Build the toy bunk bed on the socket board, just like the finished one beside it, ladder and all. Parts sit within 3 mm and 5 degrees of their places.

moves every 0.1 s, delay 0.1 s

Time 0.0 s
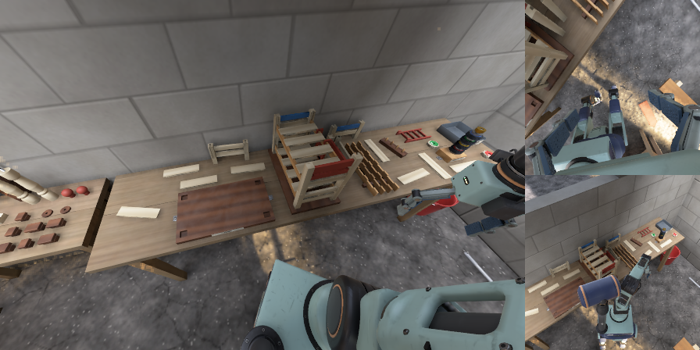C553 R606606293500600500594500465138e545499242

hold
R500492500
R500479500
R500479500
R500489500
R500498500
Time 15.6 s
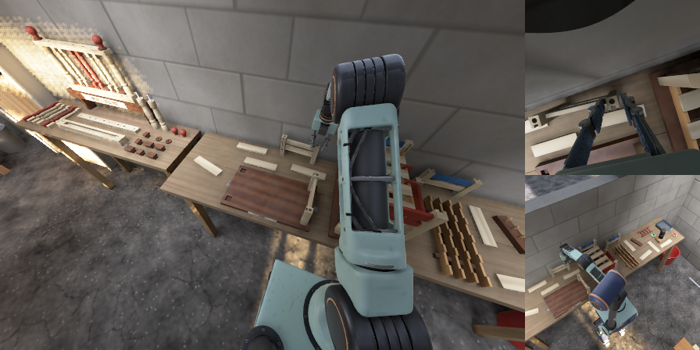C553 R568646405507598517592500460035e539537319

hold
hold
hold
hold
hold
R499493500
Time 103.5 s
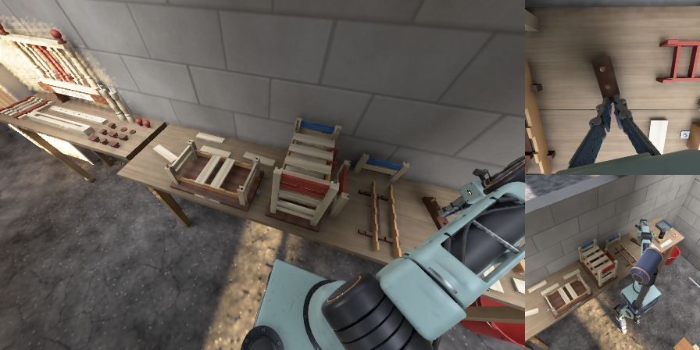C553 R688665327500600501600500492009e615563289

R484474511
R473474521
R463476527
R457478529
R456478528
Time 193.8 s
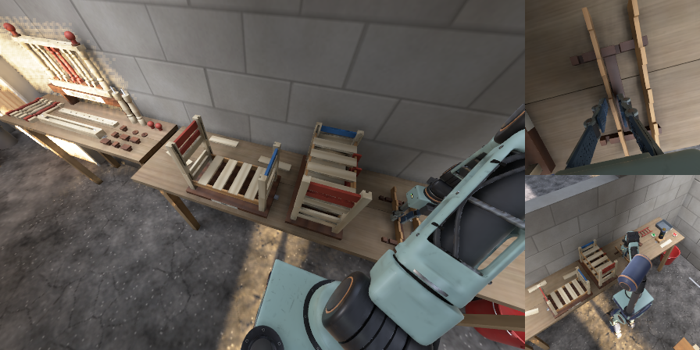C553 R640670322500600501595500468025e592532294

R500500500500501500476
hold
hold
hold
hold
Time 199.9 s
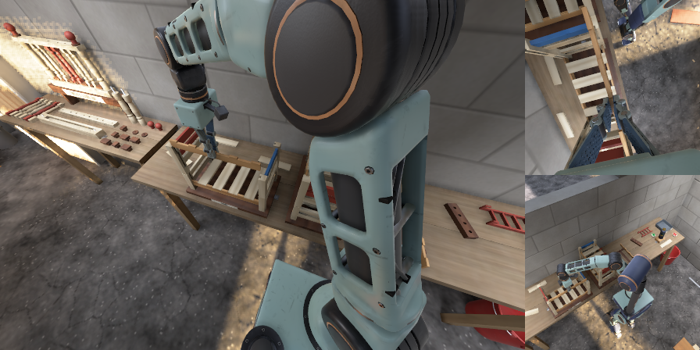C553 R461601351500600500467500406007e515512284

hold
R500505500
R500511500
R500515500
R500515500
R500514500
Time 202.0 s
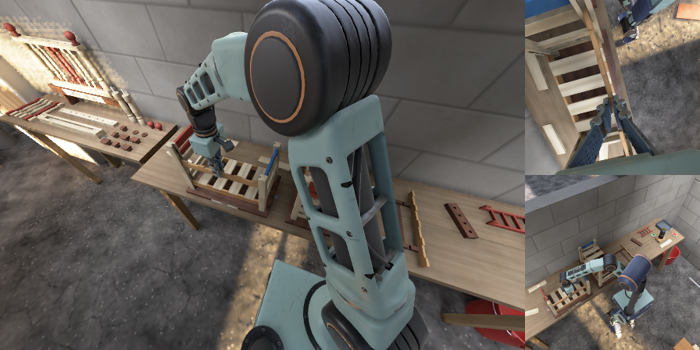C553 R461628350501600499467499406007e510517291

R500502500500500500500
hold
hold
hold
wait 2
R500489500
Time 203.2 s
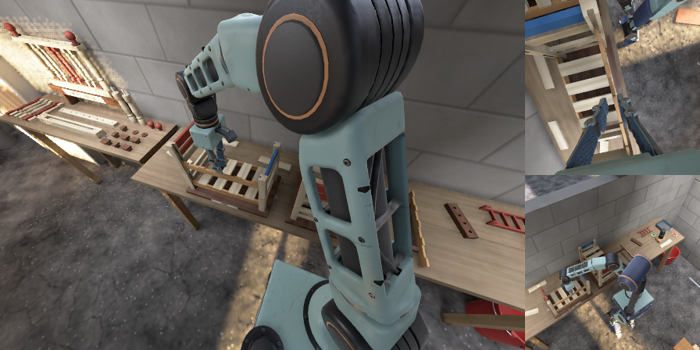C553 R465618351501600499470499405023e514514287

R553482504500489500500
R554483504500489500500
R553487503500489499500
R554492502499488499500
R555497500499488499500
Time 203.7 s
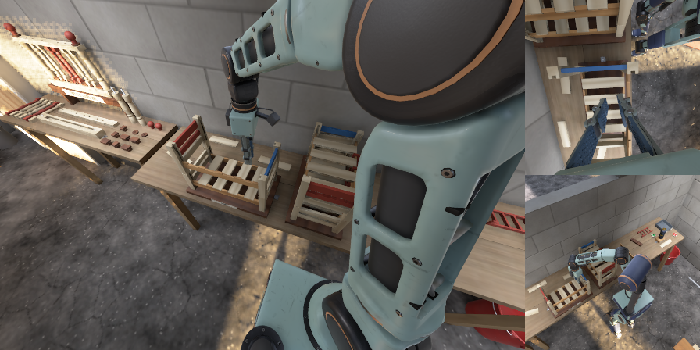C553 R492609353500600500489500401023e528506279

R555501499500488500500
R555503497500488500500
R556504496500488499500
R556505496500487499500
R556505495500487499500
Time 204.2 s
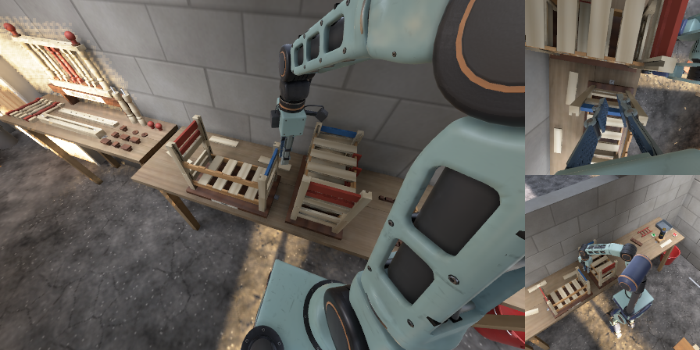C553 R522609352500600500512500401023e537503273

R556505494500488499500
R555505494500488500500
R555505493500487500500
R554504493500487499500
R555504492500487499500
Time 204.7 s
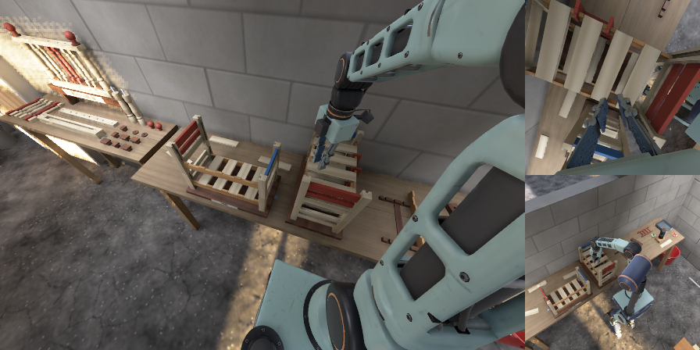C553 R552612348500600500535500406023e543502270

R555505491500487499500
R556505490500488499500
R554505489500488499500
R555505489500487499500
R554506489500487500500
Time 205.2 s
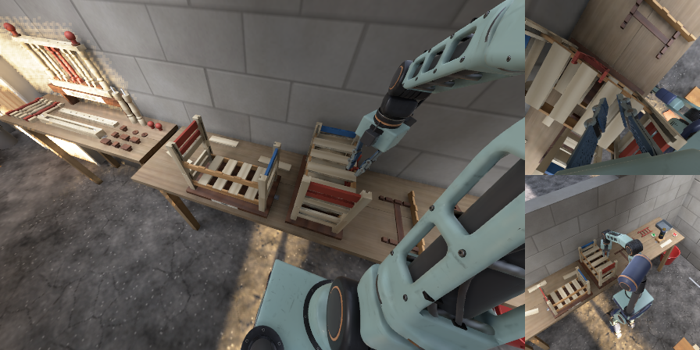C553 R582614343500600500555500417023e550503272

R553510487500487500500
R550515488501488499500
R547522488500489499500
R545528488500489499500
R545533488500489499500
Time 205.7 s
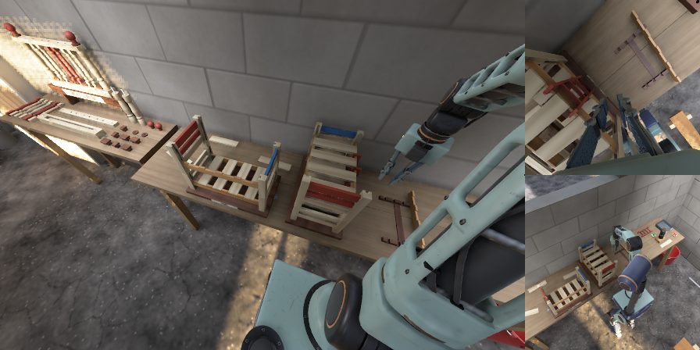C553 R612623335500600500574500433023e564508279

R544533486500490499500
R543533485500490499500
R542532485501490499500
R541531483501490499500
R542532482500489499500
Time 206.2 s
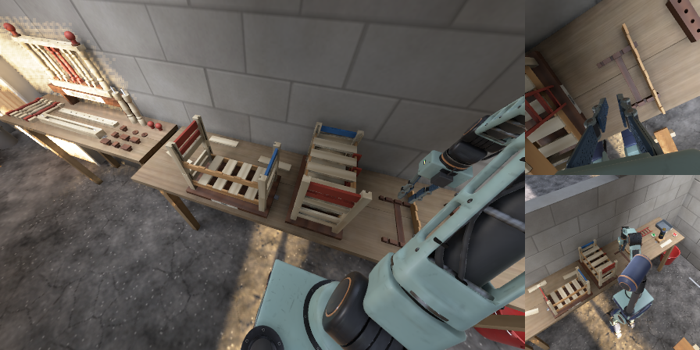C553 R633639328500600501585500447023e578516284

R542532481500489499500
R540532481500490500500
R536528483500491500500
R529523485500493499500
R516513492501496499500
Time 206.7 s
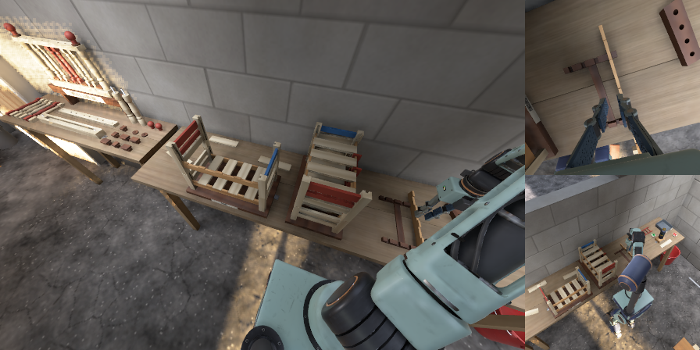C553 R655656318499600500594501465023e597530284

R505504498
R500499500500500499500
hold
R499502500
R497514501
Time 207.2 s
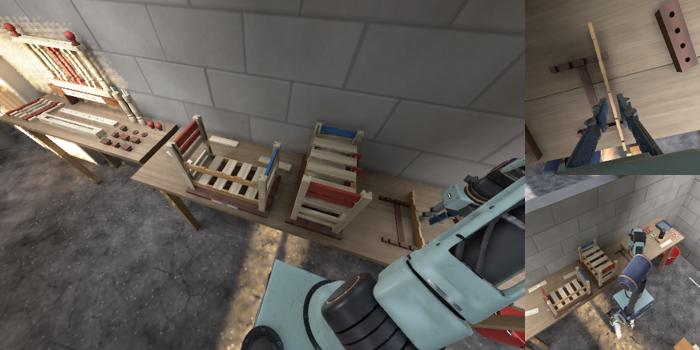C553 R659659316500600501595500468023e600532283

R496525501499501500500
R497527501
R499520501
R499510500
R500503500
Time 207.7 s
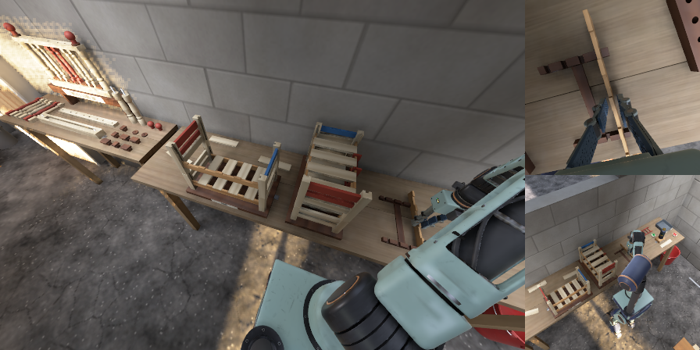C553 R658669316500600500594500467023e603537287

hold
R500500500500500500477
hold
hold
hold
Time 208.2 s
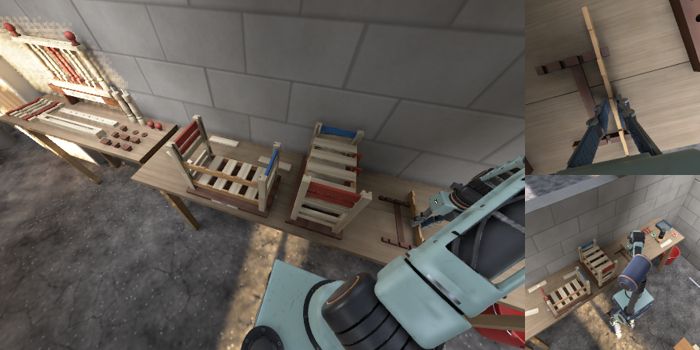C553 R657670317500600500594500467012e603538287

hold
hold
hold
hold
R500492500
R499483500
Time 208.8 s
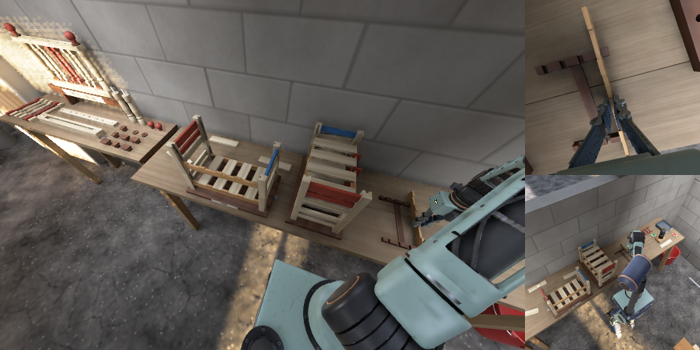C553 R657670316500600500594500467007e603538287

R495472502500497500500
R489466505500493500500
R480460510500489500500
R472457513500485500500
R470456515500483500500
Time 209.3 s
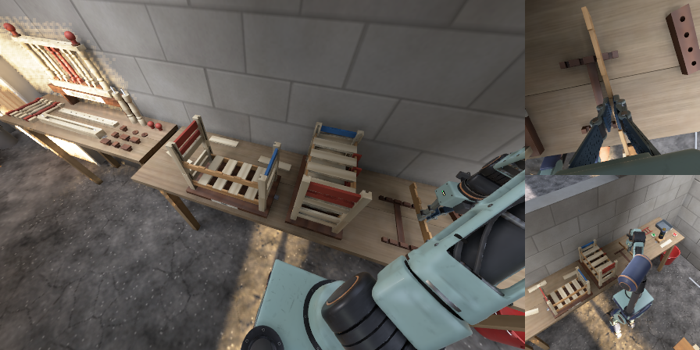C553 R653655319500600500597500476007e595528283

R470456515499482501500
R470457515499483501500
R469456515500483501500
R470457514500483501500
R471458515500483501500
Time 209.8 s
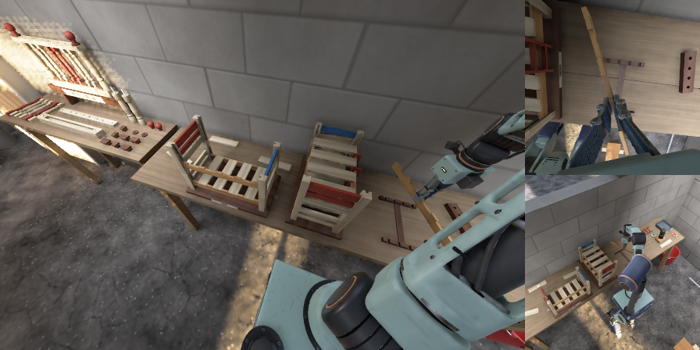C553 R636631327501600500600499508007e580514277

R470460515500483500500
R468462515500482500500
R467471516500481501500
R467480517499481501500
R468485516499482500500
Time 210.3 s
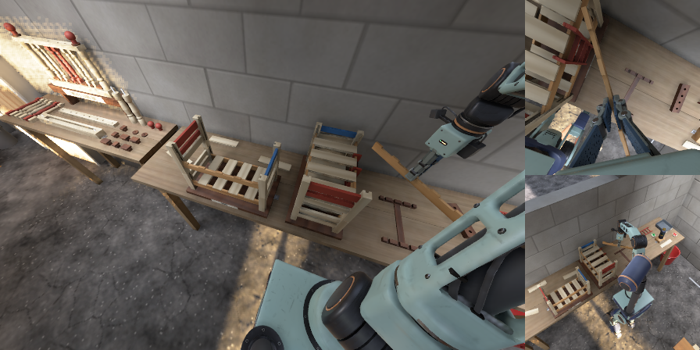C553 R618610336501600500590499544007e567506272

R467485516500482500500
R467484516501481501500
R467485516500481501500
R467485517500481500500
R467485517500481500500
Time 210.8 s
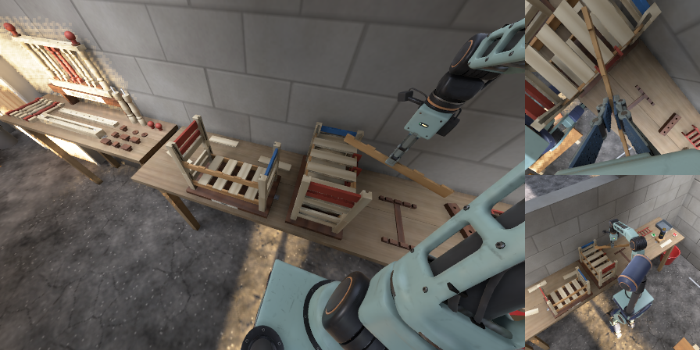C553 R602602344500600500571500570007e562505271

R467484516500481500500
R467485515500482501500
R471487514500484501500
R477490511500487500500
R486494507500492500500
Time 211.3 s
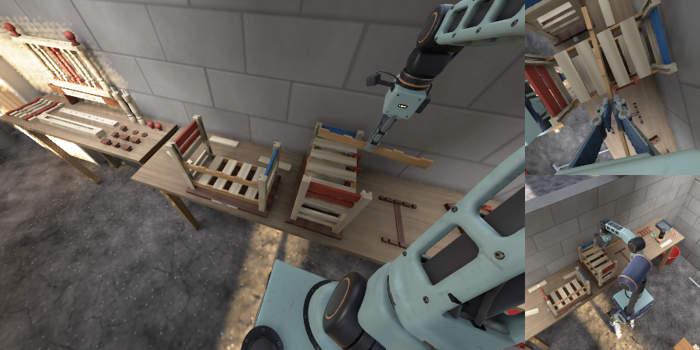C553 R585594352501600500544500590007e558504271

hold
hold
R501500500
hold
B500502500
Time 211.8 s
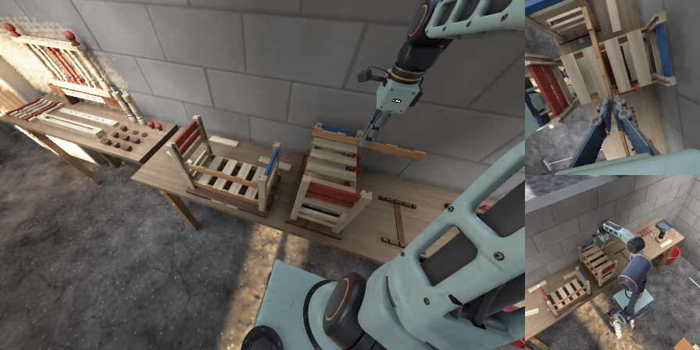C553 R581593354501600500537500593007e557504272

B500504500
B500507500
B500510500
B500514500
B499517500
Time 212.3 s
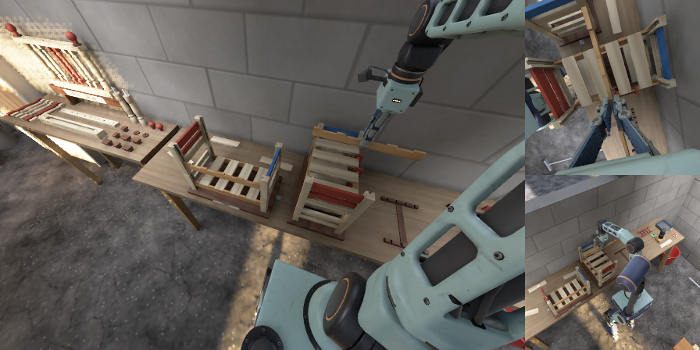C553 R581593354500600500537500593007e557504272

B499519500
B499521500
B500524500
B500527500
B499529500
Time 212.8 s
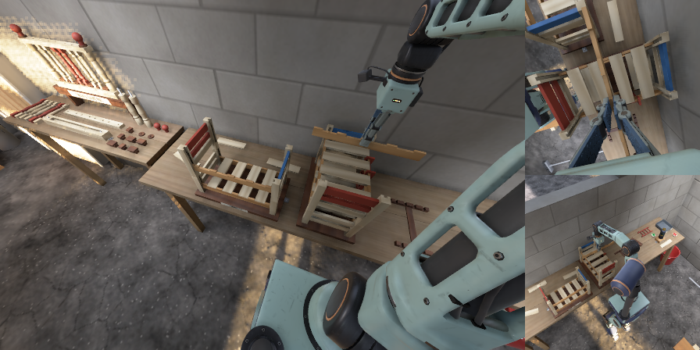C553 R581593354500600500537500593007e557504272

B499530500
B499532500
B499534500
B499536500
B499537500
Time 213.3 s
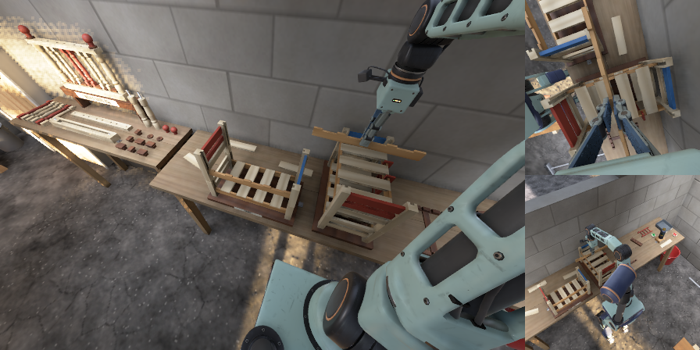C553 R581593354501600500537500593007e557504272

B499538500
B499539500
B499539500
B499540500
B499540500
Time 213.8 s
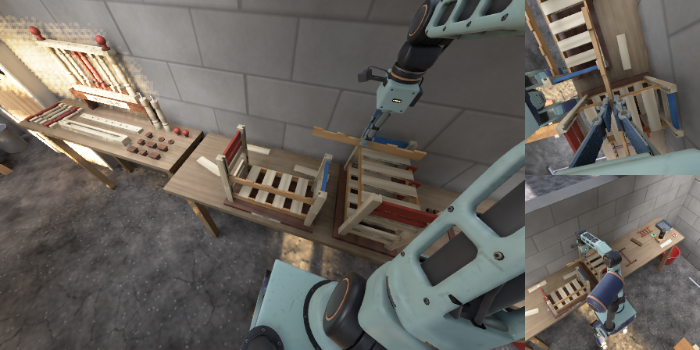C553 R581593354501600500538500593007e557504272

B499540500
B499539500
B499539500
B499538500
B499537500
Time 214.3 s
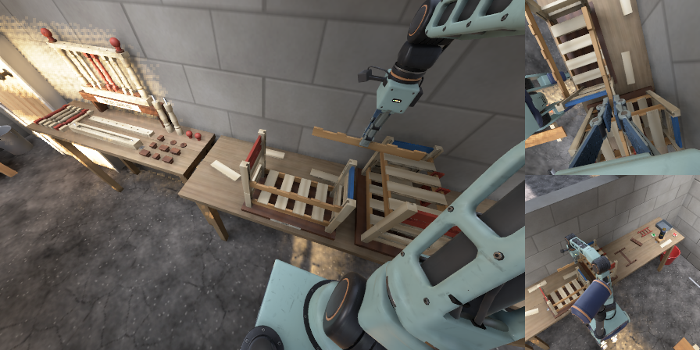C553 R581593354501600500537500593007e557504272

B499536500
B500535500
B500533500
B499530500
B499528500
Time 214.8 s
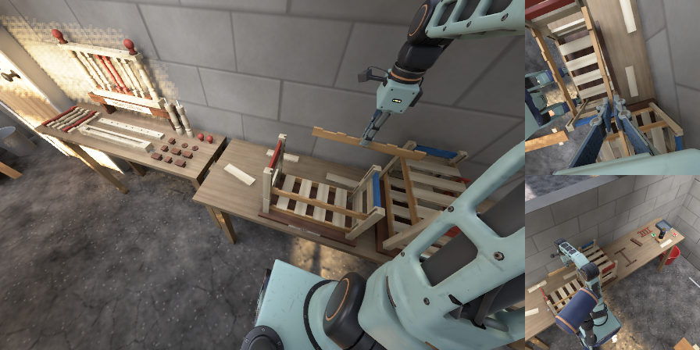C553 R581593354501600500538500593007e558504272

B499527500
B499525500
B499522500
B500519500
B500516500
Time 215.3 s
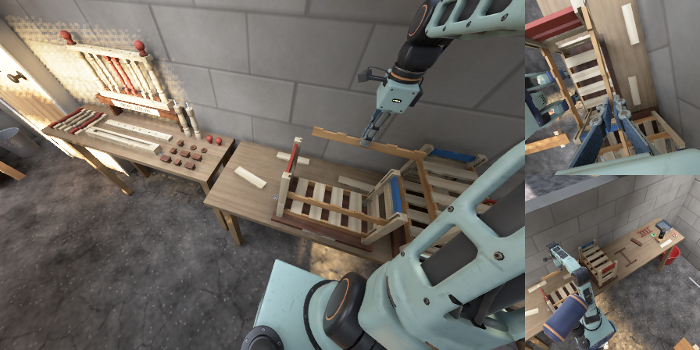C553 R581593354501600500538500593007e557504272

B500513500
B500510500
B500507500
B500505500
hold
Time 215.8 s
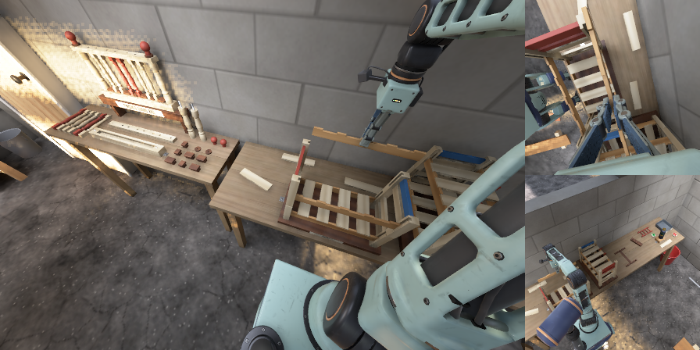C553 R581593354501600500538500593007e557504272

hold
hold
R499505497500498500500
R498511495499496500500
R499514495
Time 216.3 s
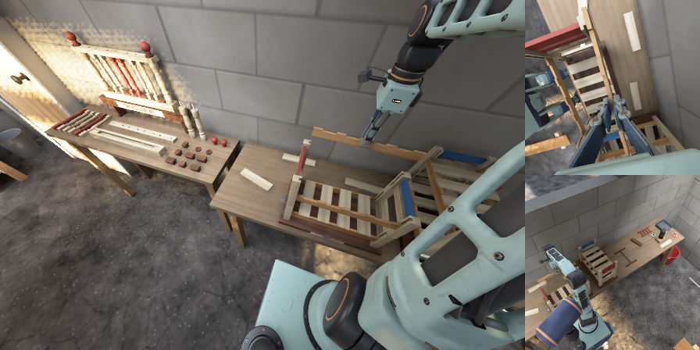C553 R581593354501600500536500593007e557504272

R500514498500498500500
R500513499
R500511500500500500500
R500506500
R500502500
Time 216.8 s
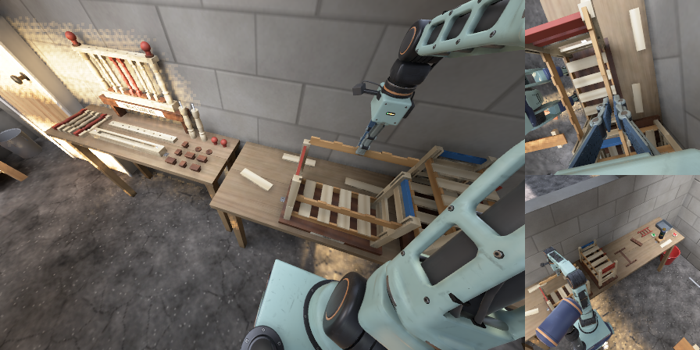C553 R581601353501600499533500594007e558504272

hold
hold
R500505500
R500511500
R500514500
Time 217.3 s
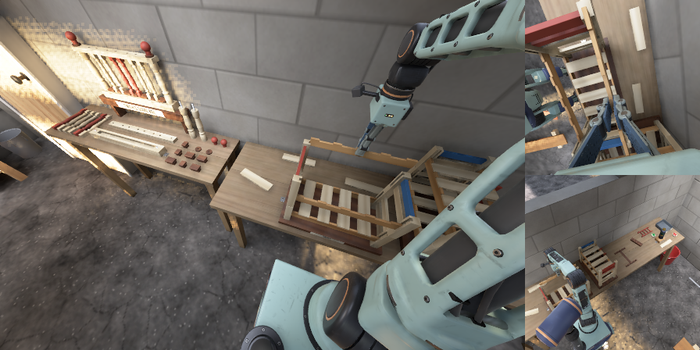C553 R581602352501600499533500594007e558505273

R500515500
R500514500
R500513500
R500512500
R500510500
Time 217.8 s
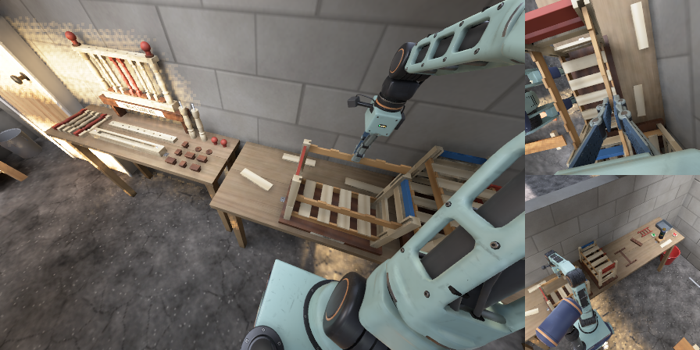C553 R581610352501600499533500594007e560506275

R500505500
hold
R500500500
hold
R500501500
R500509500
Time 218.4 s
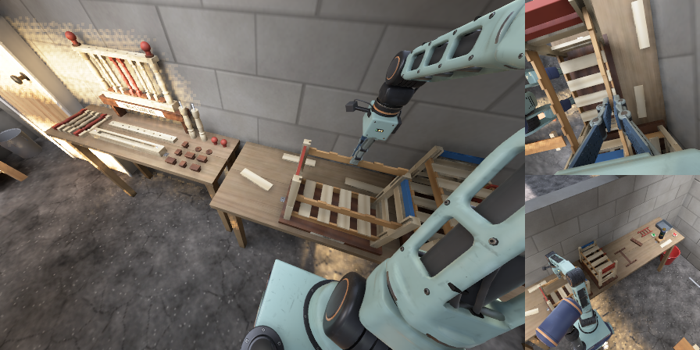C553 R581612352500600499533500594007e560506276

R500518500
R500523500
R500523500
R500521500
R500519500
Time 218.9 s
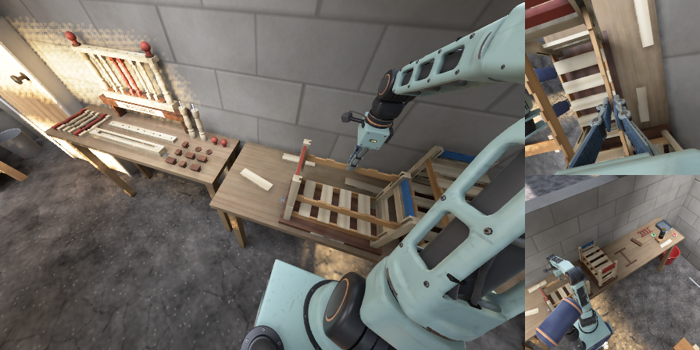C553 R581622352500600499533501594007e562508279

R500515500
R500511500500500500519
R500506500
hold
hold
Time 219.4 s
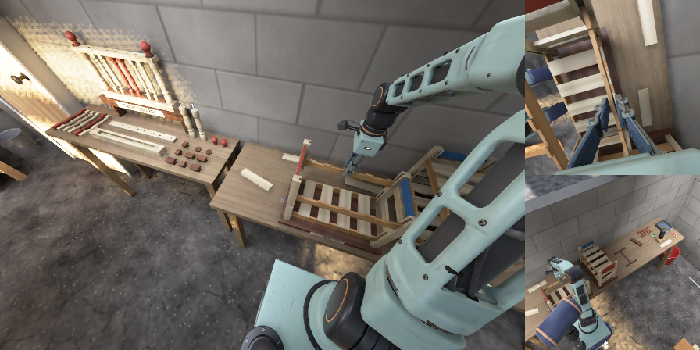C553 R581629352500600499533501594022e564510282

hold
hold
R500490500
R501479500500500500534
R507475502
R515479505
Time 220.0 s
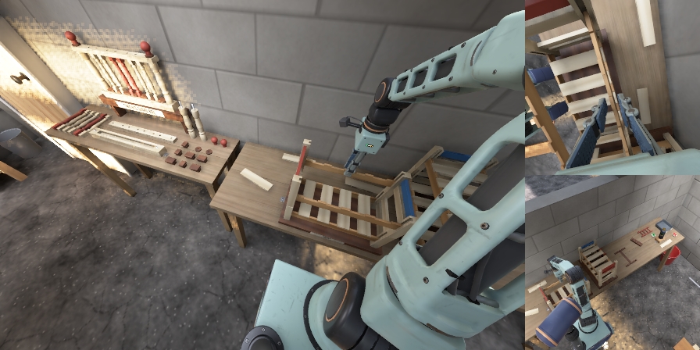C553 R581624352500600499533500594026e563509280

R530488510500501501500
R543495514500502501500
R549500516500503500500
R548503516
R541509513500502500500
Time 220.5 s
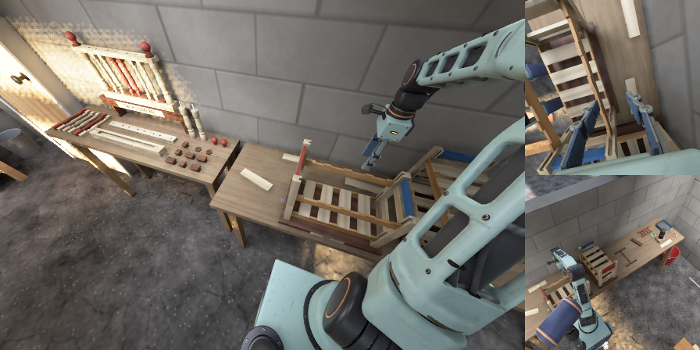C553 R598618358500600499536501593060e570513284

R533518510
R524532508501501499500
R517544506
R514549505
R514550505
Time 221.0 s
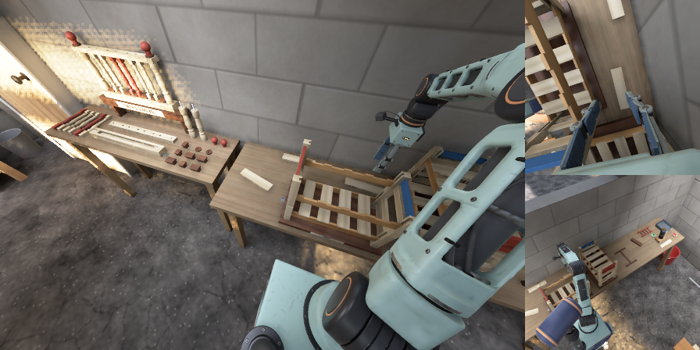C553 R615631363499600499538501593060e581523293

R514550505501501499500
R513549504
R512544504500501500500
R511535503
R506520502
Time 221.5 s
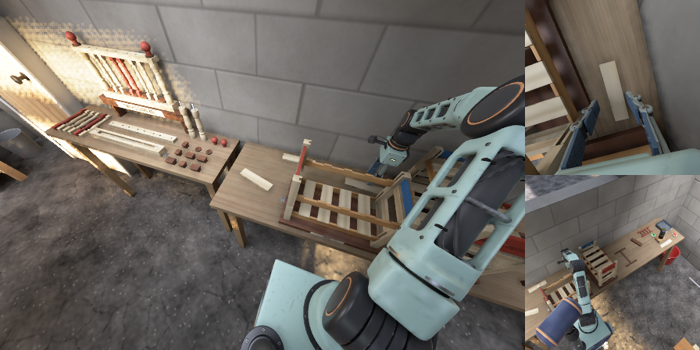C553 R622658366499600499539501592060e590538302

hold
R499500500
hold
hold
hold
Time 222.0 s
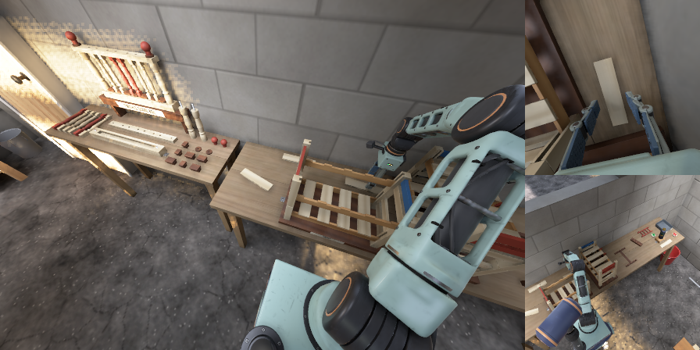C553 R624663366499600499539501592060e591542304

R499513500
R499526500501500500500
R499528500
R499520500
R499510500
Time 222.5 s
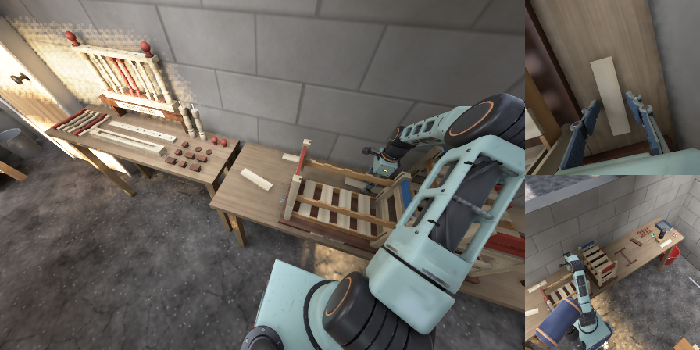C553 R623672366499600500539500592060e593546305

R500503500
hold
R500500500500500500460
R500500500500500500460
R500500500500500500460
R500500500500500500460
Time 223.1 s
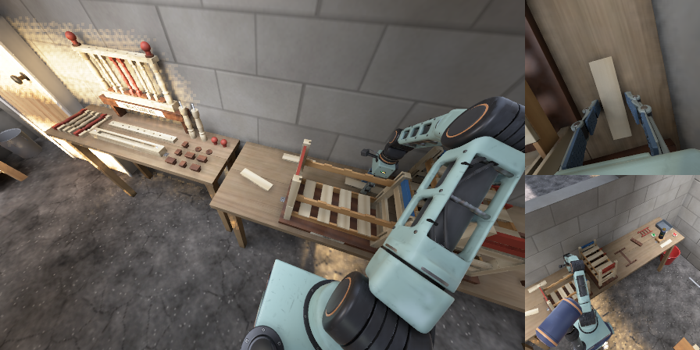C553 R623674366499600500539500592052e593547306

R500500500500500500460
R500500500500500500490
R500500500500500500490
R500500500500500500490
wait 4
R500492501
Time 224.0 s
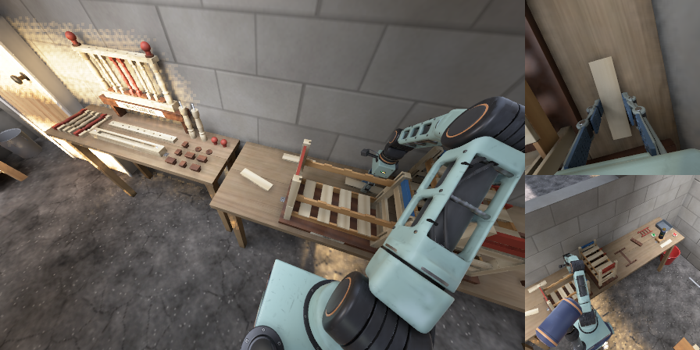C553 R623674366499600500539500592043e593547306

R500484502500501500500
R498475507500505500500
R495469514500509500500
R491462519500513500500
R488458521500516500500
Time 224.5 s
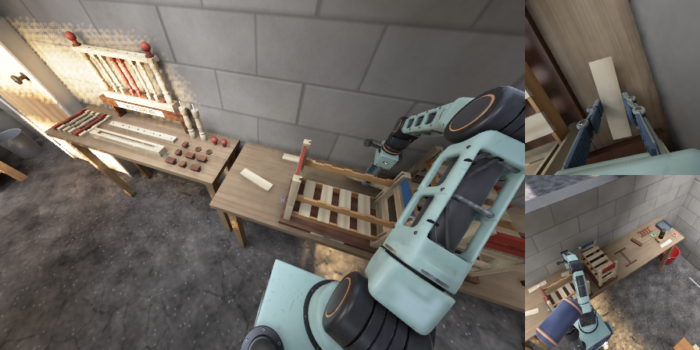C553 R622662370500600500548500588043e590543305

R485456517500518500500
R484457512500518500500
R482457507500518500500
R481457502499518500500
R479457499499518501500
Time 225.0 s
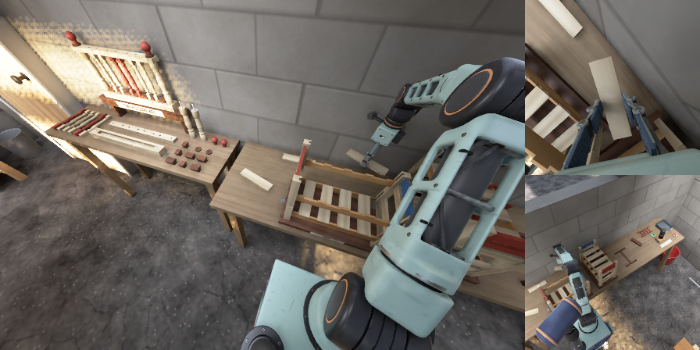C553 R613639377500600501574499567043e580533305

R478457497500518501500
R478462494500518500500
R477467491500518500500
R475479487499518500500
R474491483499518501500
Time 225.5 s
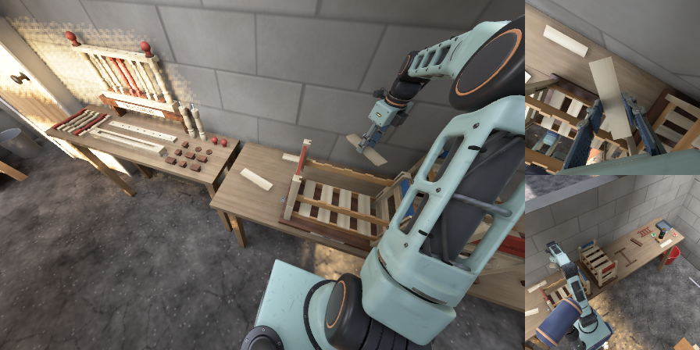C553 R601618374501600501592499538043e569521298

R472498480500518501500
R472499477500518500500
R471499474500518500500
R469500470499518501500
R469500465499518501500
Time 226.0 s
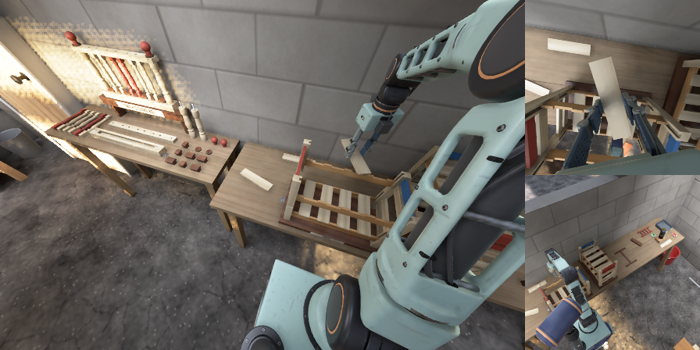C553 R586617362501600501600499505043e559511287

R468500460499517500500
R468499458499515500500
R470500459499514501500
R477506467499511501500
R484511476499507501500
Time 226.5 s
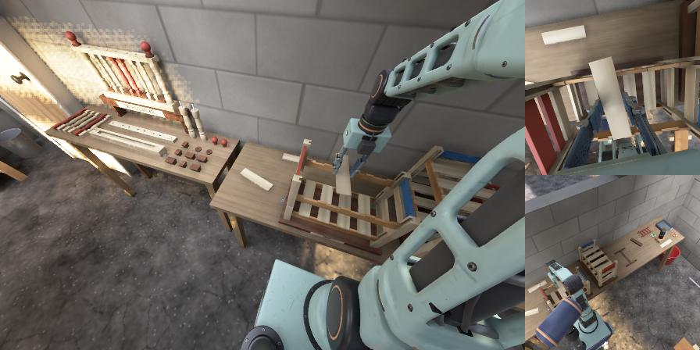C553 R569617341501600501597500475043e548502269

R491509488499504500500
R497503496
hold
hold
R500505499500502500500
